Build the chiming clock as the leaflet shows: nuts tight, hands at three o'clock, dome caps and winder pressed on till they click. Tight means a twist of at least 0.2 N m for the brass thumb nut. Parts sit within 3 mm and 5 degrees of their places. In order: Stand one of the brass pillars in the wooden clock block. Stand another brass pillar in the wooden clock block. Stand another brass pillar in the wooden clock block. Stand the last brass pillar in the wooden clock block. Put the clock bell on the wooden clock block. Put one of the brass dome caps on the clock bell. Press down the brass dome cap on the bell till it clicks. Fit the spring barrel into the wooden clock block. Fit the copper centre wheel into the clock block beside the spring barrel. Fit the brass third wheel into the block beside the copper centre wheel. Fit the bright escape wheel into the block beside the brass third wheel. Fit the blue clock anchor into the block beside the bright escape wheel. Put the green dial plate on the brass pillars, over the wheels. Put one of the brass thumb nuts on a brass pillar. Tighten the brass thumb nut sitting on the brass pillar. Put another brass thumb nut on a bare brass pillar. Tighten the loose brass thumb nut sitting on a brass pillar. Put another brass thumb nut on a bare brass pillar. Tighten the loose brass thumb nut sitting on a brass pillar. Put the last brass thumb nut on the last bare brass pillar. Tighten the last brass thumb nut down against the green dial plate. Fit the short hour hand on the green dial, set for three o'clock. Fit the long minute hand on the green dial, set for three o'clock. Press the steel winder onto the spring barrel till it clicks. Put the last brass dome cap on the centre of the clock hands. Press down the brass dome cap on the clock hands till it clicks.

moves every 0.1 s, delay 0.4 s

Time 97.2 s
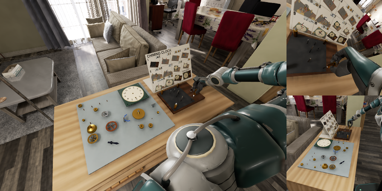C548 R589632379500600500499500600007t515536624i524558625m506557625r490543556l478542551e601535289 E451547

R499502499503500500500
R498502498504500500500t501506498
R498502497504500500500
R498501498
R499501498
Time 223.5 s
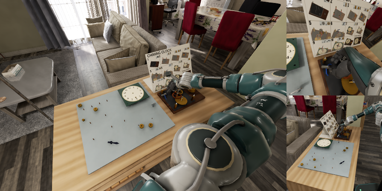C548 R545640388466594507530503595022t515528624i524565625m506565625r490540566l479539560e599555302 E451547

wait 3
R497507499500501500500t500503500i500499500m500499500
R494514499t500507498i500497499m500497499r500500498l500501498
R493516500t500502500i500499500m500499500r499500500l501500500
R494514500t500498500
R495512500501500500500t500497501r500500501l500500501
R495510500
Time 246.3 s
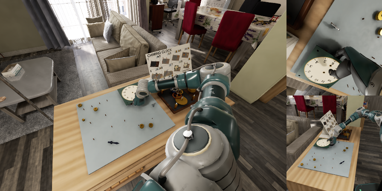C548 R489650382456547577519588456032t515524625i523570626m506572626r490540566l479539559e569569331 E451547

R501495496515500506500t500504500i501499500m500497500
R500495496513500506500t500506500m501500500
R500496496510500504500t500506500
R500498498506500502500t500506500m500501500
Rt500505500
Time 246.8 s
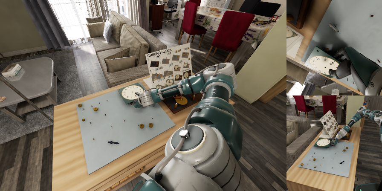C548 R489647381453521586509598481032t515524625i523571626m506571625r490540566l479539559e572569329 E451547

Rt500505500
Rt500505500
Rt500505500
Rt500505500
Rt500505500
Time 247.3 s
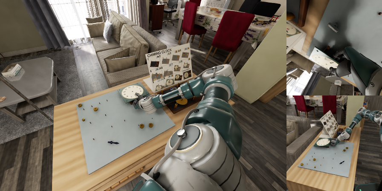C548 R489646380453505588503600495024t515532625i524571626m506571625r490540566l479539559e573570329 E451547

Rt500505500
Rt501507497i499494499m500496499
Rt502516492i499489497m500490497r500500497l500501498
Rt503525486i498484495m499486495l501500497
Rt503522487i498486495m499488495r500500497l501501497
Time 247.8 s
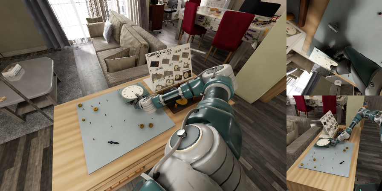C548 R490646380453505588503600495017t515539625i524571626m506571625r490540566l479539559e573570329 E451547

Ri498486496r500500497l501501498
Rt503519489r500500497l500500498
Rm500489496r500500497l500500498
Rt503520489i498486495r500500497l500500498
Rl500501498
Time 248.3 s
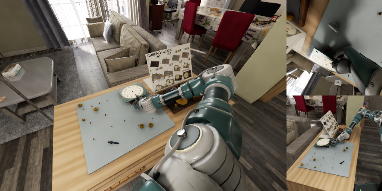C548 R490646380453506588503600495000t516551620i523565624m506565623r490540563l479540557e573570329 E451547

Rr500501498l500501498
R500498498501500501500
R500495497504500503500
R501491497507500504500t503521488r499501499l500501499
R502487496511500505500
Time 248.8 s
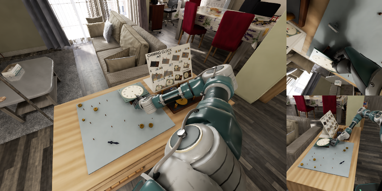C548 R490646380453506588503600495000t516550621i523564624m506564623r490540558l478541553e573570329 E451547

R502483496513500507500
R502480495513500508500i499486496r500501499
R502478495512500507500
R502479495511500505500
R501482496509500504500
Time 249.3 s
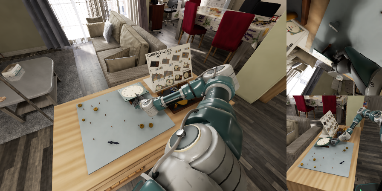C548 R490642379453493588497600506000t516549621i523564624m506565623r490542557l478542551e573570328 E451547

R500488498506500503500
hold
hold
hold
hold
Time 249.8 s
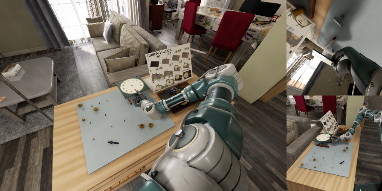C548 R491632377454475585488597522000t516549621i523564625m506565623r490542556l478542551e575569327 E451547

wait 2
R506497488
R513495475501501501500
R519493464
R521492459501501501500
R523492458501501501500
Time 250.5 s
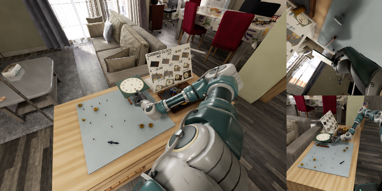C548 R491631377454473585487596524000t516549621i523564625m506565623r490542556l478542551e575569327 E451547

R526492459501501502500
R530492463502501502500
R535493468502502502500
R540494476t503523486
R544494484
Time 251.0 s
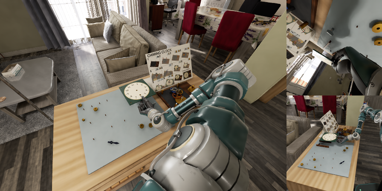C548 R501628359456472585487596524000t516549621i523564625m506565623r490542556l478542551e579563325 E451547

R546495494e509470488
R547497502
R546498511
R545499516
R543499520
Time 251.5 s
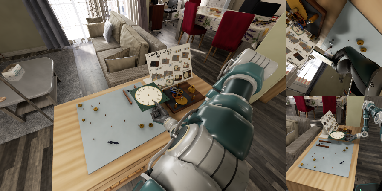C548 R521625346458471586485596525000t516549621i523564625m506565623r490542556l478542551e583553322 E451547

R542499521
R542499521501501500500
R542499522
R542499522
R542500521
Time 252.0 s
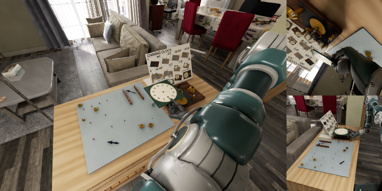C548 R542624352458470586485596526000t516549621i523564625m506565623r490542556l478542551e585539317 E451547

R538501519
R531504516
R519510510
R509515505
R503517501
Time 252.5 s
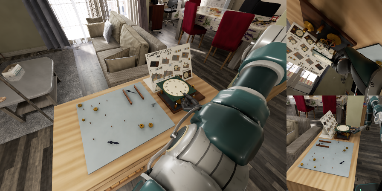C548 R566625364458470586485595526000t516549621i523564625m506565623r490542556l478542551e584534315 E451547

R500516500
R499510499
hold
hold
R499499499
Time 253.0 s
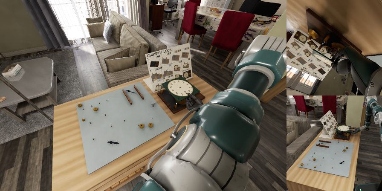C548 R573631368458470586485595526000t516549621i523564625m506565623r490542556l478542551e584540317 E451547

hold
hold
hold
hold
hold
R498501501499499500500
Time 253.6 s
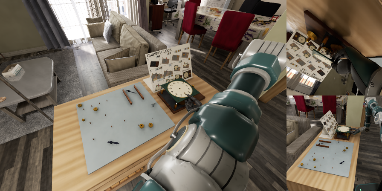C548 R573633368459470586486595526000t516549621i523564625m506565623r490542556l478542551e584543318 E451547

R498503503497498500500
R498505502
R499505500
R499506499
R500505500t504523486i498486495m499490497
R499504499
R499501499
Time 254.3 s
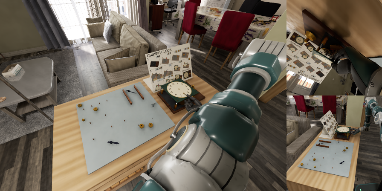C548 R573635369457473586485596523000t516549621i523564625m506565623r490542556l478542551e584543318 E451547

hold
hold
hold
hold
hold
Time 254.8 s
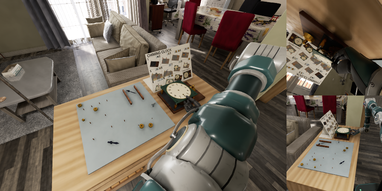C548 R573637369457473586485596523000t516549621i523564625m506564624r490542556l478542551e584545319 E451547

R500501499
R500504499
R499506499
R499505500
R499505500
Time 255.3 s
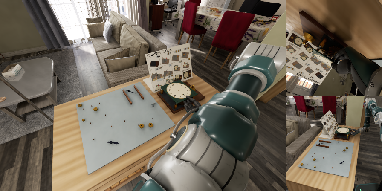C548 R573637369457473586485596523000t516549621i523564625m505564624r490542556l478542551e584545319 E451547

R499505499
hold
hold
hold
hold
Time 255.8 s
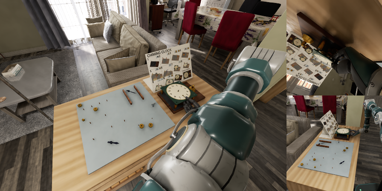C548 R573640370457473586485596523000t516549621i523564625m505564624r490542556l478542551e584548320 E451547

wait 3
R499499500
hold
hold
R499496500
R499492500
R499490500
R500491500
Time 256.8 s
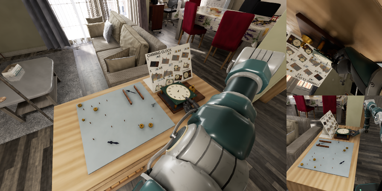C548 R573641369457473586485596523000t516549621i523564625m505564624r490542556l478542551e584549320 E451547

R500497500
R500501500t503524486
R499505500
R499505500
R499505499
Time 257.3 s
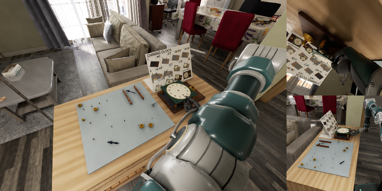C548 R573638370457473586485596523000t516549621i523564625m505564624r490542556l478542551e584546319 E451547

R499504499
hold
R499501500
R499500500
hold
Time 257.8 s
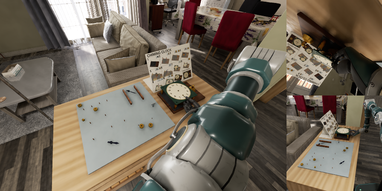C548 R573640370457473586485596523000t516549621i523564624m505564624r490542556l478542551e584548320 E451547

hold
R499496500
R499493500
R499491500
R499492499
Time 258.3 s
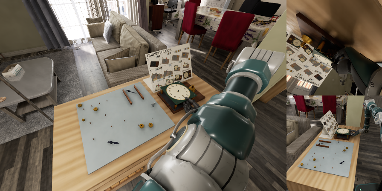C548 R573641370457473586485596523000t516549621i523564624m505564624r490542556l478542551e584549320 E451547

R499497499
R500503499
R500507499
R499507499
hold
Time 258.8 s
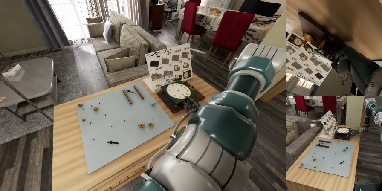C548 R573638370457473586485596523000t515549621i523564624m505564624r490542556l478542551e584546320 E451547

hold
R499500500
hold
hold
R500496500
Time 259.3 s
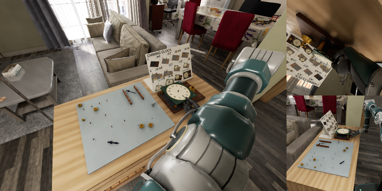C548 R573641369457473586485596523000t516549621i523564624m505564624r490542556l478542551e583549320 E451547

R500492500
R500490500501499500500
R499492499
R499498499
R499503500
